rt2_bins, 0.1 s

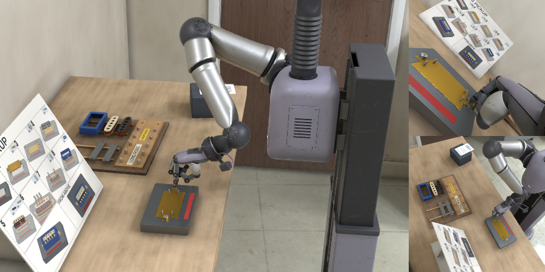R 345 70 892, 29 9 -95, 96 -3 29, 0, tips 17 37 68, 14 45 106, 5 37 62, -9 34 55. Base. Camera 120 1548 1809, 9 -88 -46, -99 -11 1

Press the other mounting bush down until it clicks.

0 128 128 128 128 128 128 255 128 128 128 128 128 128 128 128 128 128 128 128 128 128 128
